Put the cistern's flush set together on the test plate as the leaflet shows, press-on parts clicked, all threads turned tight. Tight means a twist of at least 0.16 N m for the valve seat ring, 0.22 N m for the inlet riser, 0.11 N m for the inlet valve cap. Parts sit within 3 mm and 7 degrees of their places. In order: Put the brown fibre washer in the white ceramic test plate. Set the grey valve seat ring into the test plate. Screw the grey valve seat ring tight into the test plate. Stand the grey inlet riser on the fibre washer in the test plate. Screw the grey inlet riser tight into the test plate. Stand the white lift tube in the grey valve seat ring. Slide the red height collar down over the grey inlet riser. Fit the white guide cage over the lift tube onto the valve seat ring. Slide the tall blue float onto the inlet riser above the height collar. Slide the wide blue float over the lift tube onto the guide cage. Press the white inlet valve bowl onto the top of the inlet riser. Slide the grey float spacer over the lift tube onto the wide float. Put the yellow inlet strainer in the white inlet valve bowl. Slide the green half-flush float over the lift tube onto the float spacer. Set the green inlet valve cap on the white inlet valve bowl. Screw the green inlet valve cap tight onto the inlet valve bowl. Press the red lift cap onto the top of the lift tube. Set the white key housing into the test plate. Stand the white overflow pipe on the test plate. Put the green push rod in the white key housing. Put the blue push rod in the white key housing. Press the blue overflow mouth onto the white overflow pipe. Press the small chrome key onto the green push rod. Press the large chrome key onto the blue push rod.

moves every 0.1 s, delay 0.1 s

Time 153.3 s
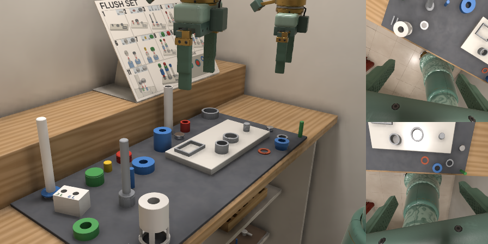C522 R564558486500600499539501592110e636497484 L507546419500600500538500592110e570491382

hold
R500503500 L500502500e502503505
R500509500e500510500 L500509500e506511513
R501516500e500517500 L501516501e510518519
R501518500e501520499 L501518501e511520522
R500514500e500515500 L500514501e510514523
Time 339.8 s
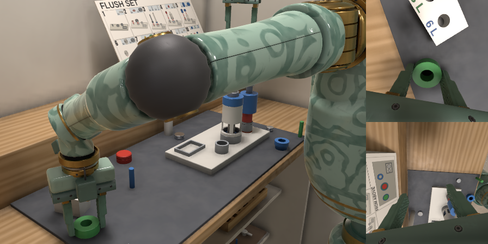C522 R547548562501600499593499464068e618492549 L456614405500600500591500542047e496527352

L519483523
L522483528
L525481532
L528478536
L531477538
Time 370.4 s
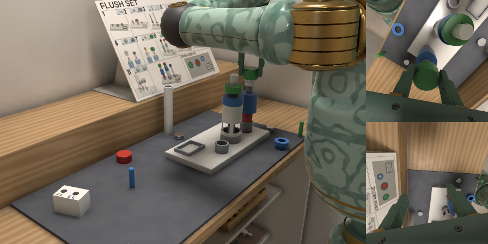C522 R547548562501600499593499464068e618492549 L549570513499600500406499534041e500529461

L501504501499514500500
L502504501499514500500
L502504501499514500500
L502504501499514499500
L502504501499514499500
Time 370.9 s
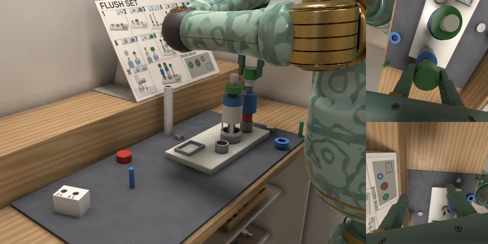C522 R547548562501600499593499464068e618492549 L549570513498600500417499556041e501531462

L502504501500512500500
L502504500500508500500
L502504500499506499500
L503504500499505499500
L503504500499505500500
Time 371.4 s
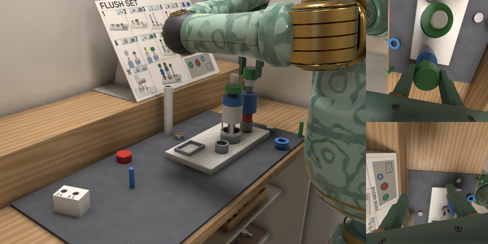C522 R547548562501600499593499464068e618492549 L549570513498600500427499569041e501533462

L503504500499505499500
L503504500499506499500
L503504500500506499500
L503504500500505499500
L503504500499505499500
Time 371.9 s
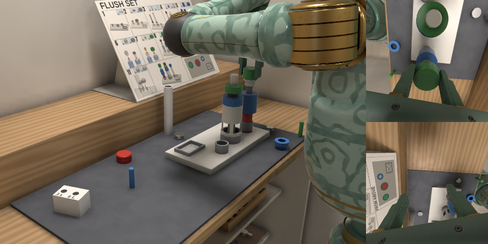C522 R547548562501600499593499464068e618492549 L549570513498600500433499574041e502534462

L503504500499505499500
L503504500499506499500
L503504500499506499500e503509501
L503504500499505499500
L503504500499505499500
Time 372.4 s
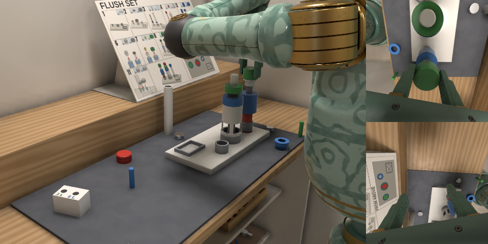C522 R547548562501600499593499464068e618492549 L549570513498600500440499580041e502535462

L503504500499505499500
L503504500499506499500
L503504500499506499500
L503504499499505499500
L503504499499505499500
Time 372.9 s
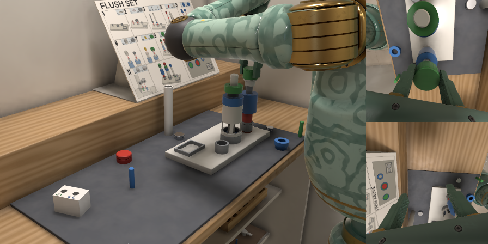C522 R547548562501600499593499464068e618492549 L549570513498600500446499584041e503536462

L503504499499506499500
L503504499499506499500
L503504499499505499500
L503504499499505499500
L503504499499508499500
